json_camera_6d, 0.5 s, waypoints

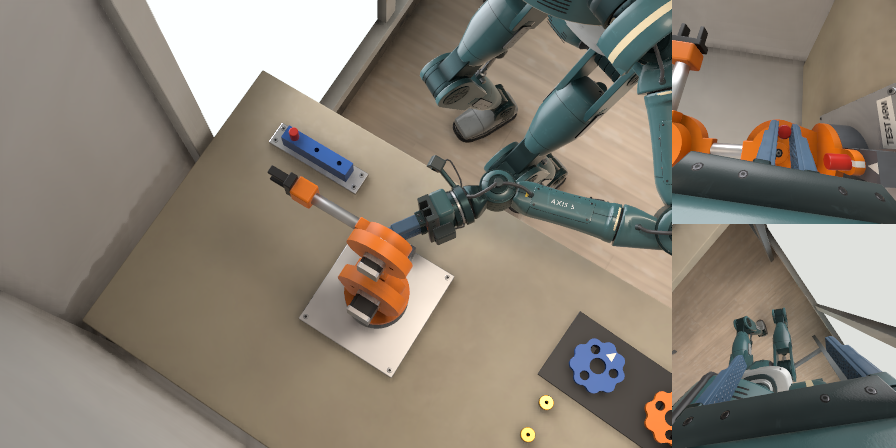R 162 -550 1461, 5 27 96, -53 -81 26, 110. L 83 24 1454, -92 39 1, 15 33 93, 16. Base. Camera 1548, -5 -27 -96
{"right": {"position": [0.162, -0.550, 1.461], "rotation": [-0.848, 0.519, -0.107, -0.528, -0.810, 0.256], "gripper": 0.110}, "left": {"position": [0.083, 0.024, 1.454], "rotation": [-0.362, -0.858, 0.364, 0.152, 0.331, 0.931], "gripper": 0.016}, "base": [0.000, 0.000, 0.000]}

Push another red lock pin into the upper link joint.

{"right": {"position": [0.161, -0.550, 1.461], "rotation": [-0.848, 0.519, -0.107, -0.528, -0.810, 0.256], "gripper": 0.110}, "left": {"position": [0.068, 0.049, 1.448], "rotation": [-0.362, -0.858, 0.364, 0.152, 0.331, 0.931], "gripper": 0.000}, "base": [0.000, 0.000, 0.000]}
